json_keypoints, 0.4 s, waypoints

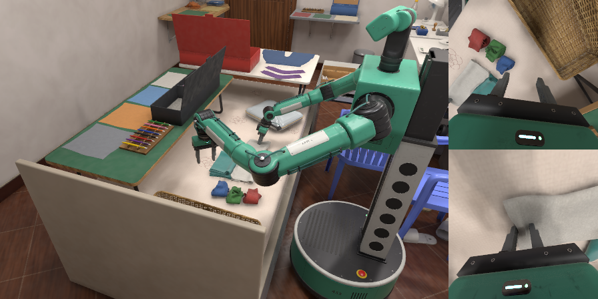R 636 -340 17, 17 11 -98, -7 99 10, 27. L 694 302 293, 1 0 -100, 74 68 0, 60. Base. Camera 149 1324 1150, 33 -75 -57, -91 -41 0
{"right": {"points": [615.3, -353.0, 134.2, 637.6, -362.8, 14.5, 634.5, -316.6, 19.1]}, "left": {"points": [692.4, 302.5, 413.4, 722.8, 329.0, 293.6, 664.3, 275.1, 293.2]}, "base": [0.0, 0.0, 0.000]}

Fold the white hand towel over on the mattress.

{"right": {"points": [614.7, -348.2, 131.5, 637.1, -357.0, 12.1, 634.3, -315.2, 15.9]}, "left": {"points": [692.7, 302.3, 413.3, 723.1, 328.8, 293.5, 664.5, 274.9, 293.2]}}
